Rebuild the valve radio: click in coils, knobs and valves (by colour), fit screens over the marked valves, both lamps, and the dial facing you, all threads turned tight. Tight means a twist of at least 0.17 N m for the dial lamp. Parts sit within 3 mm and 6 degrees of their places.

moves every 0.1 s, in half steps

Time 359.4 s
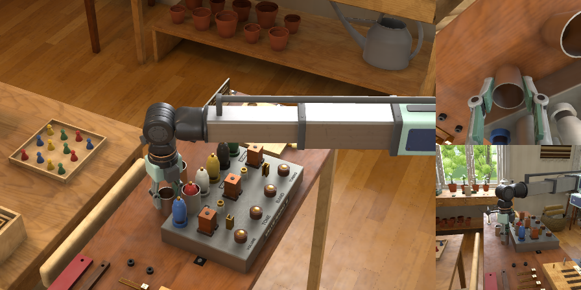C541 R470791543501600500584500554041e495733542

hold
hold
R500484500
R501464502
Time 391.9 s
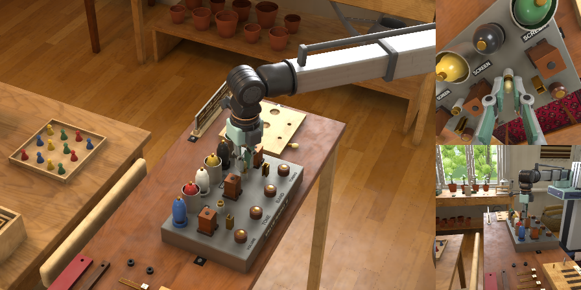C541 R516776558500600501591500541013e540720566

R500500500501648502500
R500500500501650502500
R500500500500650500500
R500500500500650500500
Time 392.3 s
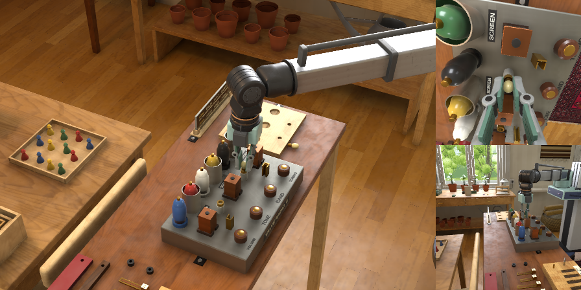C541 R516776558500600501592500461013e540720566

R500500500501642502500
R500500500501602502500
R500500500501558502500
hold
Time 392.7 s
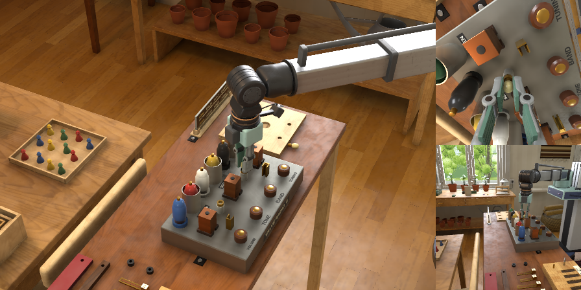C541 R516776558500600501558501419013e540720566

hold
hold
hold
R500500500500500500511
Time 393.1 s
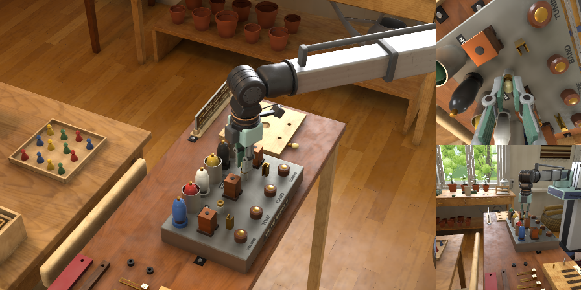C541 R516776558499600501557501418013e540720566

hold
hold
hold
hold
hold
